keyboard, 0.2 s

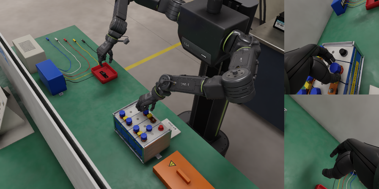R -185 838 1070, 0 100 0, -79 0 -61, 22, tips 12 15 105, 13 63 105, 5 36 62, -8 34 55, -18 33 50. L 21 899 809, 3 100 0, 100 -3 -6, 32, tips 13 -17 105, 20 -62 105, 6 -62 106, -8 -34 55, -18 -32 49. Base. Camera 1055, 0 71 71, 100 0 0

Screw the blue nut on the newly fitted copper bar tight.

L> w1 q25 x1
